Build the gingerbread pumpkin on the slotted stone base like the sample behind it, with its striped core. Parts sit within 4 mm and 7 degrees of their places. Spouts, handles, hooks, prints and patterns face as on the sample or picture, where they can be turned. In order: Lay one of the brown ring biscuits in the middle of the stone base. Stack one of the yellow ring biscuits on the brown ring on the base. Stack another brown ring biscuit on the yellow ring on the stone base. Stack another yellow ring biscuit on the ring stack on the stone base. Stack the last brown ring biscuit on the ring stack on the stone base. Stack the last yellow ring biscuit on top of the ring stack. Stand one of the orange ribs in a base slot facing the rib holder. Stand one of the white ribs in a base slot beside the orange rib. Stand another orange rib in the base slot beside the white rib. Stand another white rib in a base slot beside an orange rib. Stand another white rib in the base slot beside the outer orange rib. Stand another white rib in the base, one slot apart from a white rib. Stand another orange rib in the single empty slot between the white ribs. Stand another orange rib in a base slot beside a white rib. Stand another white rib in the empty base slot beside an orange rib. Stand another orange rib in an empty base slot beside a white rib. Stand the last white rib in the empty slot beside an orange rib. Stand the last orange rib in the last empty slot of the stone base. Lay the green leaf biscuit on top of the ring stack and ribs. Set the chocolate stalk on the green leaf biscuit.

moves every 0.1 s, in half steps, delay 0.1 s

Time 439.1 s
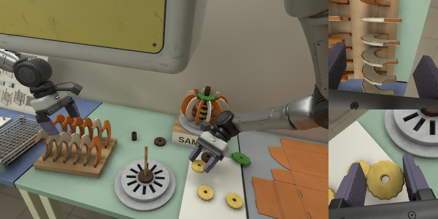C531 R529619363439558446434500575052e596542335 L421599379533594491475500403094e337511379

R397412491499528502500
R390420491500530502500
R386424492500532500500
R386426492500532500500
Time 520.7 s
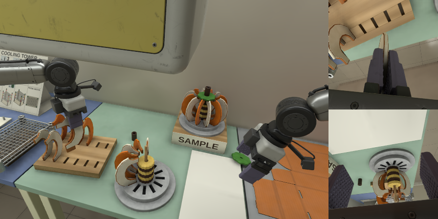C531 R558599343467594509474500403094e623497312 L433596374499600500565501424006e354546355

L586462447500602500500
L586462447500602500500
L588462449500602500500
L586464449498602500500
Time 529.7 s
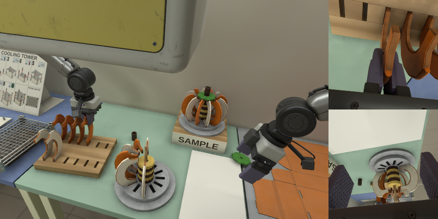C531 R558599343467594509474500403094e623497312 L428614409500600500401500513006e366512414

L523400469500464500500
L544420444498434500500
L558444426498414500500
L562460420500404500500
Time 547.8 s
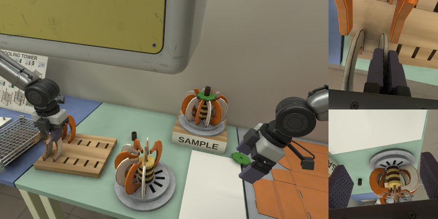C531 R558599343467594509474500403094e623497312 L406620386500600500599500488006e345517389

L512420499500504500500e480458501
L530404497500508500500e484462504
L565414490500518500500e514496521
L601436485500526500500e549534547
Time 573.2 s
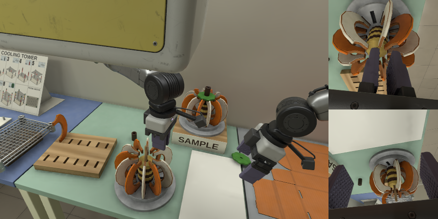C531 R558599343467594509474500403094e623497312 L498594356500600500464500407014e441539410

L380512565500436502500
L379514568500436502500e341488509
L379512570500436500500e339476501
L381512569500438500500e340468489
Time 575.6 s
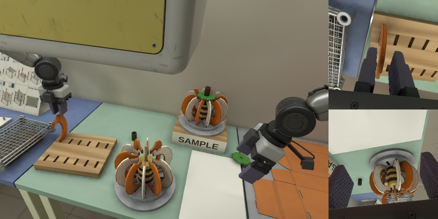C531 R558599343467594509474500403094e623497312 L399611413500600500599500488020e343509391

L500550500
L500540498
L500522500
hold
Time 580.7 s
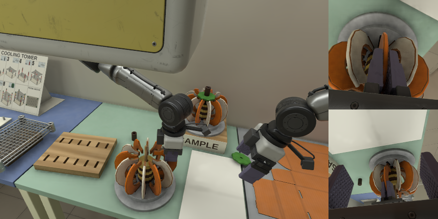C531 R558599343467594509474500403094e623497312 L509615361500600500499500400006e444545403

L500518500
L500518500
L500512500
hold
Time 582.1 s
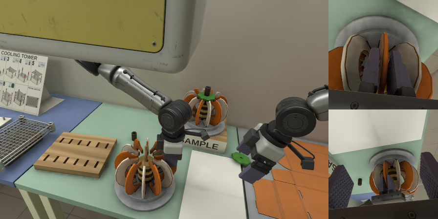C531 R558599343467594509474500403094e623497312 L509619361500600500500500400014e443547402

R500502502500498500495 L500496500
R508506516500490498500e499504513 L500476500
R519514536500480498500e498508525 L500450500
R535526563499464496500e495514545 L500416502e504468532
R546534583499452494500e492520560 L498394507e502458541
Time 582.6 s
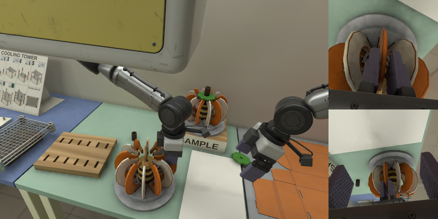C531 R560601347467594506484500401089e623498317 L509612361500600500500500400014e444544405

R551538596499444494500e487526571 L478408534
R552540600500442494500e483526581 L457446567500498502527
R553540602502440493500 L437492594500496502500
R555542604502440493500 L432524606500494500500
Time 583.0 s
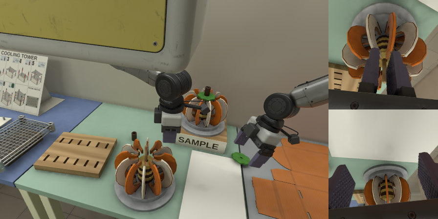C531 R570608364471596494517499402089e620502329 L505597367500600500500500400014e439537413

R557546601502442493500 L428542609500494500500
R551556594502446493500 L428544607500494500500
R544572576503454495500 L428542609
R530586554503466497500 L429542611500496500500e426472517
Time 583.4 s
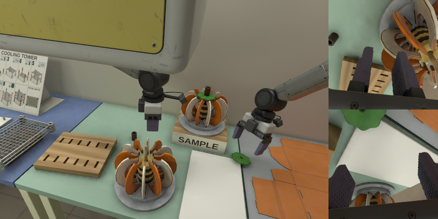C531 R581618385479597486555499416089e613509347 L491603388500600500504500400034e420533420

R517578527503482497500 L428544609500494500500e435472512
R509558510501492498500 L433548602500494500500
R504530501 L446566582500496500500
L465586556
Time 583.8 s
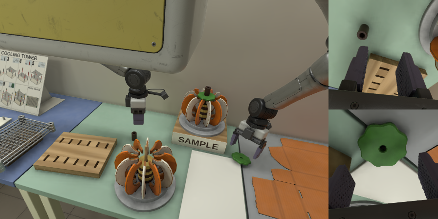C531 R585632393483597484567499426089e604520355 L477613411500600500508500400041e406527422

L482584527
L496564507
L500532500
hold
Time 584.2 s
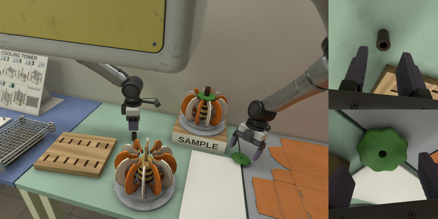C531 R585634393483597484568499426089e603521355 L472628418500600500508500400041e406533418

L500500500
hold
R502504500
R502518500502500500500
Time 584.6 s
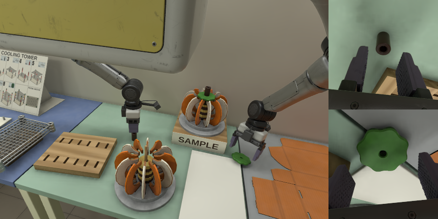C531 R585634393483597484568499426089e603521355 L472629418500600500508500400041e406534418

R500532500
R500540498502500500500
R500538498501500498500
R502524500
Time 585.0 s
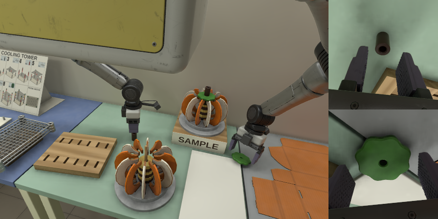C531 R585639392483597485567500426089e600526355 L472629418500600500508500400041e406534418

hold
hold
hold
R500500498500500500481
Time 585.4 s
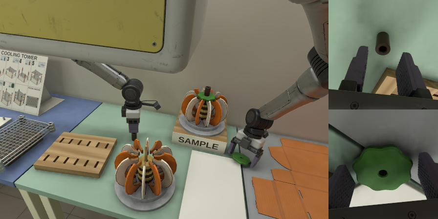C531 R585642392484598485568500426089e598528355 L472629418500600500508500400041e406534418

Re500496506
R500500500
hold
hold
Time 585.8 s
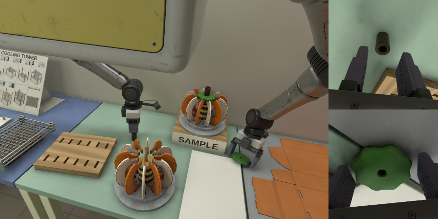C531 R585642392484598485567500426083e598528356 L472629418500600500508500400041e406534418

hold
hold
hold
R500478500500500500492
R500452500
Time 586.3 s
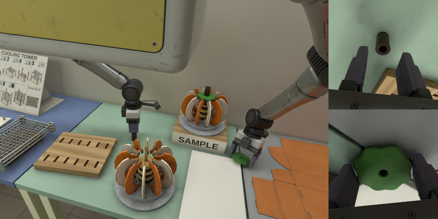C531 R585642392484598485567500426075e598528356 L472629418500600500508500400041e406534418

R502416501
R496394499e556414484
R473384490502502500500e555408480
R444394481501504498504
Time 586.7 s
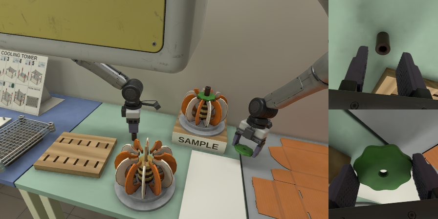C531 R585627392485598486568500426075e607516354 L472629418500600500508500400041e406534418

R412426469501506498500
R387454462503508495500
R376472459505508495500
R374476460505508495500
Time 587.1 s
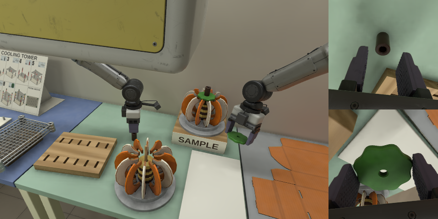C531 R569611387487598488564500424075e612505351 L472629418500600500508500400041e406534418

R376478459505508495500
R376478459505508495500
R378478459505508495500
R377476461504510493500
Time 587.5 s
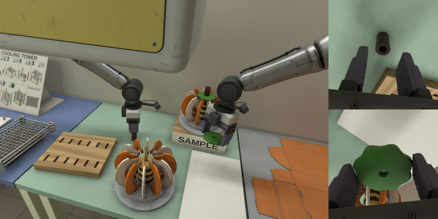C531 R541605378491599493560500420075e606513358 L472629418500600500508500400041e407534418

R379478461504510493500e437554551
R377478461503508495500
R378478459503508495500
R378478459502508493500
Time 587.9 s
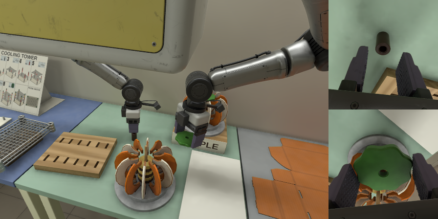C531 R519601371495600496555500417075e596522365 L472629418500600500508500400041e406534418

R381478460504508493500
R390482464504506493500
R423498474
R460516487501502498500
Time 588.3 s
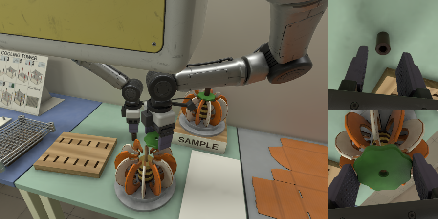C531 R495597363500600499551499414075e575535374 L472629418500600500508500400041e407534418

R488518495500502500500
hold
hold
hold
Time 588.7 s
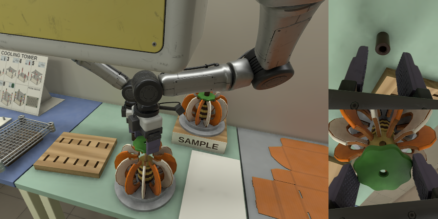C531 R489599361501600500550499413075e569539374 L472629418500600500508500400041e407534418

R503498503500500502500
R505498503
R505506503502500501500
R502516500
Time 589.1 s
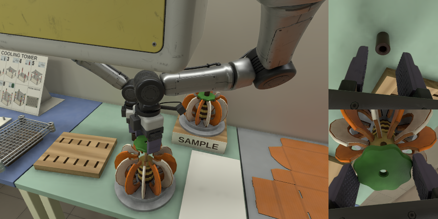C531 R490600361500600500550501413075e570539373 L472629418500600500508500400041e406534418

R500524498
R500528500
R502532501
R504532499
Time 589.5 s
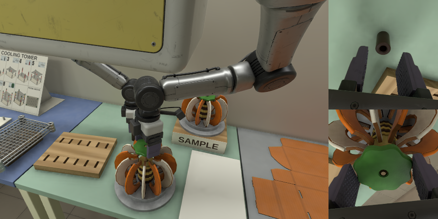C531 R490604361499600501550501413075e569540372 L472629418500600500508500400041e406534418

R504528499
R504524501
R504516501
hold
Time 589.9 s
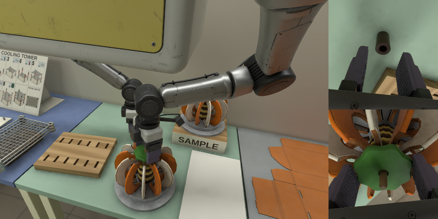C531 R490609361499600501550501413075e569542371 L472629418500600500508500400041e406534418

hold
R504502499500500498510
R504502499500500498505
hold
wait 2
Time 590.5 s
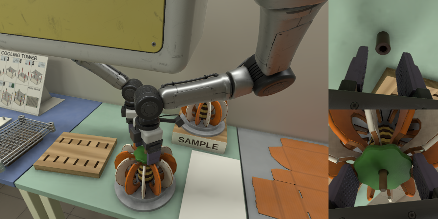C531 R490610361500600501550501413081e569542370 L472629418500600500508500400041e406534418

hold
hold
hold
R500476500 L500514500500498500500
R506452499499502502500 L500528500
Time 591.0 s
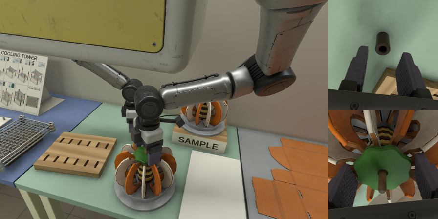C531 R490610361500600501550501413080e569542370 L472629418500600500508500400041e406534418

R539436490497514505500 L502542500
R575438479496526509500e597458467 L502548501
R608462469493534514500 L504544499
R625488464494540516514 L500534500500500500474
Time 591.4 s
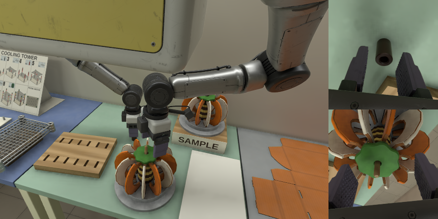C531 R497599359496600499542501409080e579537368 L472637418500600500509500400041e409538415

R631506463494544518500 L500518500
R631506463495544520500
R632506467497542519500
R632506467499542519500
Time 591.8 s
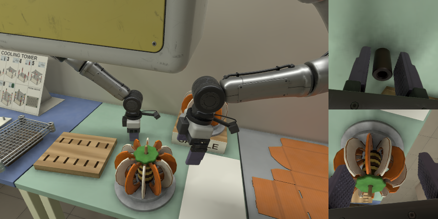C531 R523598352483599498514500401093e607524343 L472642418500600500509500400031e411540413

R629506465501542518500
R622504467502540518500
R595502476501532514500
R566502483502522510500 L498500500500500500490
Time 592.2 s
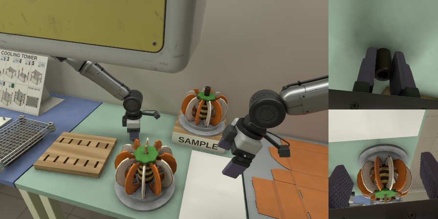C531 R549599345470595505484500401094e621505315 L472642418500600500509500400022e411540413

R532502494
hold
hold
hold
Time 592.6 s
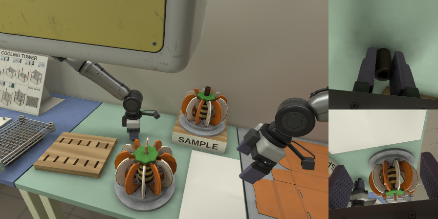C531 R558599343467594509475500403094e622498307 L472642418500600500509500400022e411540413

hold
hold
L502480500e495486514
L501454498e485474522
L505422486e472462528
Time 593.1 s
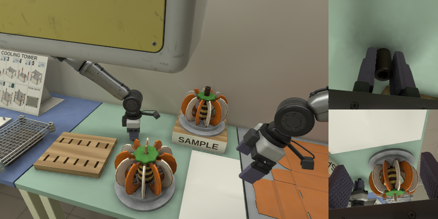C531 R558599343467594509475500403094e622499307 L472639418500600500509500400022e410538415

L510402467e468458527
L518400440e479466522
L523408420e493480514
L529420402e508494506
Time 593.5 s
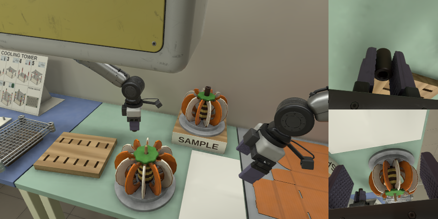C531 R558599343467594509475500403094e622498308 L474620410500600500509500400022e405531420

L531430395e522506498
L534432390e534512496
L534434390
L532434391
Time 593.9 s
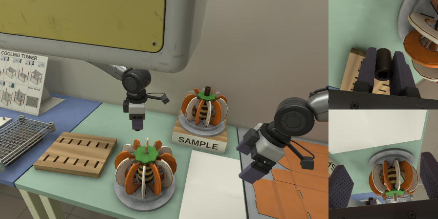C531 R558599343467594509475500403094e622498308 L480607392500600500509500400022e409532420

L531436393
L531448395
L529468404e569530472
L520500433
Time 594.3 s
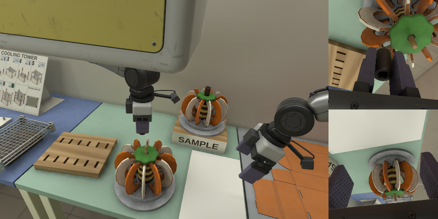C531 R558599343467594509475500403094e622498308 L486594370500600500509500400022e420537416

L511526468
R500500500500502500500 L500528494
R500500500
hold
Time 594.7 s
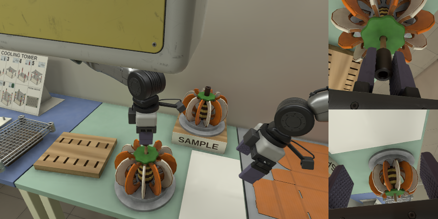C531 R558599343467594509475500403094e622498307 L489597361500600500509500400022e426541412

hold
L500510500
L502520500
L500528500
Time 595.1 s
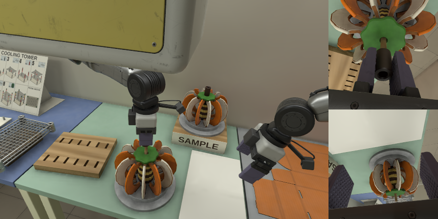C531 R558599343467594509474500403094e622498307 L489598361500600500509500400022e426542412

L500530500
L498530500
L500528500
L500518500
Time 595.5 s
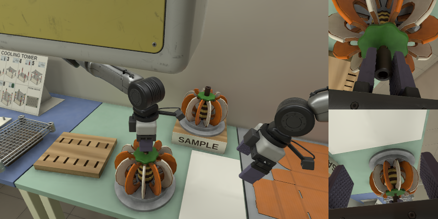C531 R558599343467594509474500403094e622498307 L489604361500600500509500400022e425544410

hold
hold
L498500500500500500512
hold
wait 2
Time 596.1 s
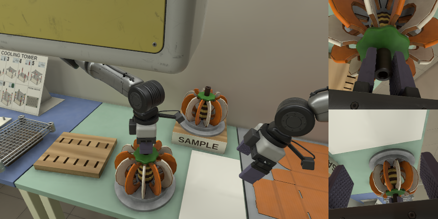C531 R558599343467594509474500403094e622498307 L489606361500600500509500400023e425544409

hold
hold
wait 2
L502480500
L498460500
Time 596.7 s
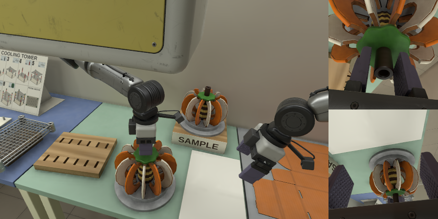C531 R558599343467594509474500403094e622498307 L489605361500600500509500400034e425544410

L486436503
L467426508e483468531
L437442518e449464534
L405472526500500500540e410466527
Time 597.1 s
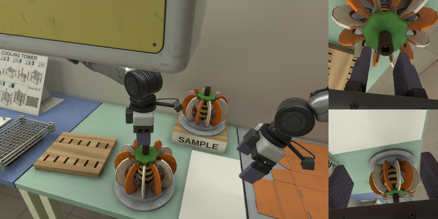C531 R558599343467594509474500403094e622498307 L486594361500600500509500400034e423540413

L386492529500500502540
L386498529500500502540
L392498529500500500540
L399498525500500500540
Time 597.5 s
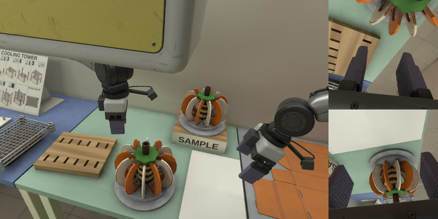C531 R558599343467594509474500403094e622498307 L466590367500600500509500400047e402533418

L422498520500500500538e415460497
L450500515
L477500508
hold
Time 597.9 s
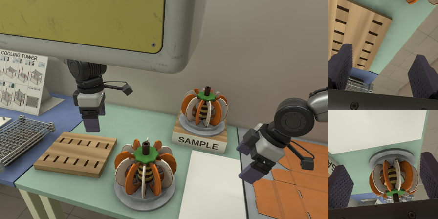C531 R558599343467594509474500403094e622498307 L449590372500600500509500400087e382525417

hold
hold
hold
hold
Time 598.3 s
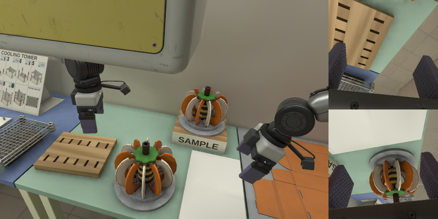C531 R558599343467594509474500403094e622498307 L448590372500600500509500400094e382525417

hold
hold
hold
hold
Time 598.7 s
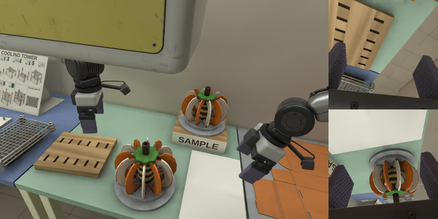C531 R558599343467594509474500403094e622498307 L448590372500600500509500400094e382525417

hold
hold
hold
hold
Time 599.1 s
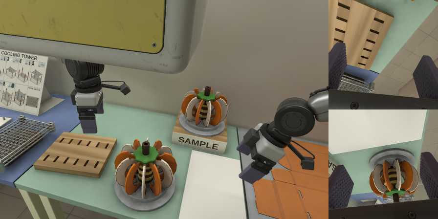C531 R558599343467594509474500403094e622498307 L448590372500600500509500400094e382525417

done
